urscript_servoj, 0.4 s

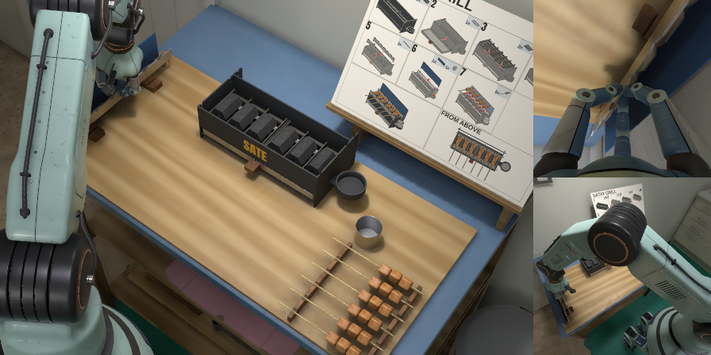R joints -33 48 83 7 36 -60, 473 363 74, 1 17 -98, 5 98 17, 0, tips 0 -8 146, 5 5 145, -5 5 145. Torso joints 281. Base. Camera -261 -525 1242, 49 34 -80, 58 -82 0
servoj([-0.5708, 0.8461, 1.4498, 0.1214, 0.6353, -1.0538])
rq_move(255)
set_thumb([0.000, -0.008, 0.146])
set_index([0.005, 0.005, 0.145])
set_middle([-0.005, 0.005, 0.145])
set_torso([0.281])
set_base([0.000, 0.000, 0.0000])

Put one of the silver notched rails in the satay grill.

servoj([-0.5210, 0.7101, 1.5018, 0.0710, 0.7093, -0.8807])
rq_move(186)
set_thumb([0.000, 0.021, 0.125])
set_index([-0.026, -0.015, 0.114])
set_middle([0.026, -0.015, 0.114])
set_base([0.000, 0.000, -0.0001])
